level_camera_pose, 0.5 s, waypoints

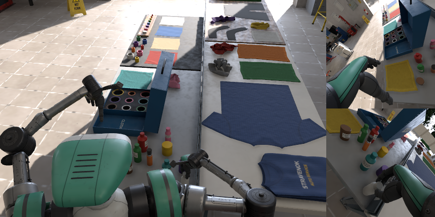R 105 1093 1004, 0 100 -1, -23 1 97, 17, tips 15 29 124, 24 62 126, 6 60 125, -10 41 58, -21 40 53. L -274 801 1099, 0 100 0, 24 0 -97, 96, tips 15 12 123, 21 -106 124, 4 -106 125, -13 -107 122, -28 -104 102. Base. Camera 2002, 0 58 81, 100 0 0
R526773501500600499477501597017t500500500i500500500m500500500r500500500l500500500 L432700525500600500524500403096t500500500i500500500m500500500r500500500l500500500 B500500500

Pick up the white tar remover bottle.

R526757502500600499477501597001t504518494i498488496m499493497r500501498l500501498
